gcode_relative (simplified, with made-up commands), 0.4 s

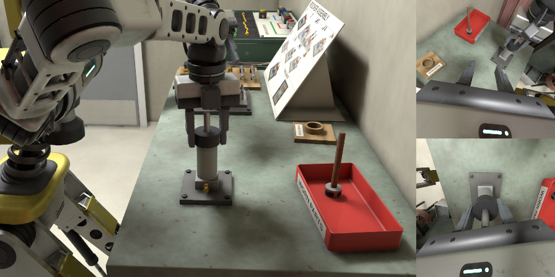R 359 -153 116, 0 0 -100, 98 17 0, 49. L 400 43 212, 29 -71 -64, -93 -38 0, 44. Base. Camera 350 -852 466, 1 89 -45, 100 -2 0

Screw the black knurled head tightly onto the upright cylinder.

T1 G91 G1 X0.4 Y-0.2 Z-0.6 A0.0 B0.2 C1.9 S60.2
